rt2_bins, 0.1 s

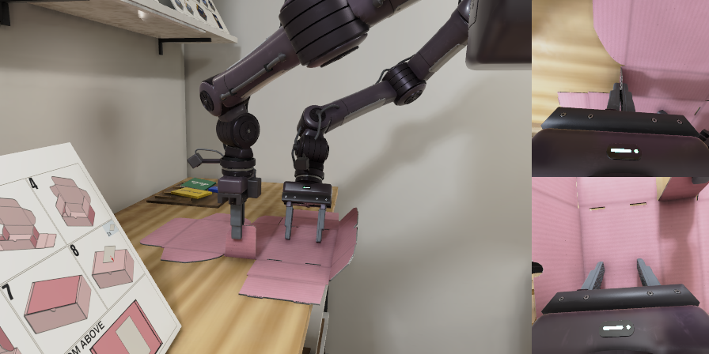R 429 7 818, -8 47 -88, 99 17 0, 59. L 526 144 856, 0 0 -100, 17 -99 0, 2. Base. Camera 167 857 1137, 38 -90 -20, -92 -39 2

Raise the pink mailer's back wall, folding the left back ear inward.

0 128 128 128 128 128 128 117 127 128 127 129 122 128 247 128 128 128
